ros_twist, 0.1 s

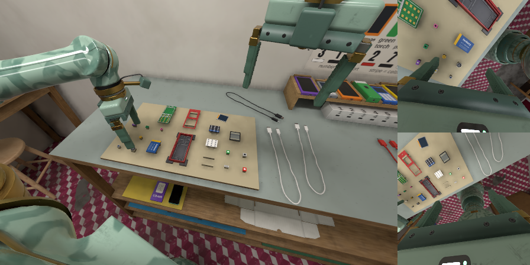R 451 21 298, 0 0 -100, 0 -100 0, 110. L 360 367 100, -5 -18 -98, -78 -60 15, 110. Base. Head 28 47. Camera 173 38 439, 60 32 -73, 47 -88 0

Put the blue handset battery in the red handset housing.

right_twist: {linear: {x: 0.000, y: 0.000, z: 0.000}, angular: {x: 0.00, y: 0.00, z: 0.00}}
right_gripper: {position: 0.110}
left_twist: {linear: {x: 0.049, y: -0.079, z: -0.021}, angular: {x: 0.27, y: -0.14, z: -0.82}}
left_gripper: {position: 0.110}
cmd_vel: {linear: {x: 0.000, y: 0.000}, angular: {z: 0.00}}
head: {pan: 0.00, tilt: 0.00}
